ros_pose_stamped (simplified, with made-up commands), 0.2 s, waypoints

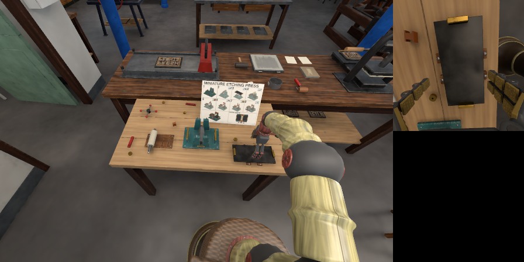R 603 -27 72, 2 1 -100, -99 -11 -2, 132. Base. Head 13 53. Camera 50 208 899, 58 14 -80, 23 -97 0
pose: {position: {x: 0.6034, y: -0.0266, z: 0.0719}, orientation: {x: -0.746, y: 0.666, z: -0.003, w: 0.011}}
gripper: {position: 0.1318}
base: {forward: 0.0000, left: 0.0000, turn_left: 0.000}
head: {pan: 0.231, tilt: 0.926}

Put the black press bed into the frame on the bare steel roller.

pose: {position: {x: 0.5933, y: -0.0402, z: 0.0673}, orientation: {x: -0.766, y: 0.643, z: 0.003, w: 0.003}}
